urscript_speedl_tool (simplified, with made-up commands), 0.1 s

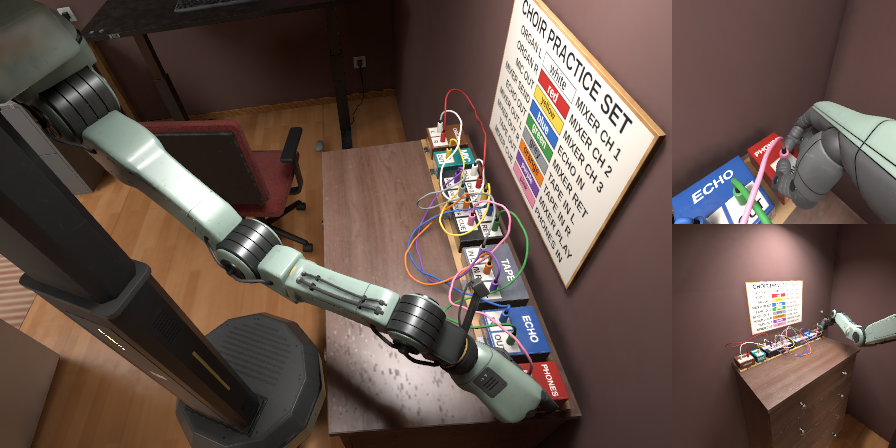R 236 734 240, 47 83 30, 53 0 -85, 3, tips 22 41 128, 25 71 131, 8 54 76, -13 51 67. Base. Camera 797, -9 76 65, 99 12 0

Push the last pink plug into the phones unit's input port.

speedl(in_tool([0.011, -0.001, -0.022, 0.00, 0.00, 0.00]), a=5)
rq_move(235)
set_thumb([-0.001, -0.052, 0.011])
set_index([-0.001, 0.052, 0.001])
set_middle([0.000, 0.000, 0.000])
set_ring([0.000, 0.000, 0.000])
set_base([0.000, 0.000, 0.00])
